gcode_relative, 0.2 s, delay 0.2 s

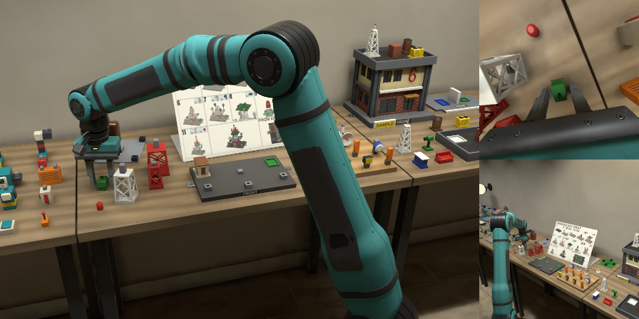R 586 563 25, 0 1 -100, 19 98 1, 40. Camera -605 434 707, 86 -18 -48, -20 -98 0

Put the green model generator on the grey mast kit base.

G91 G1 X0.0 Y0.0 Z0.0 A0.0 B0.0 C0.0 S11.9
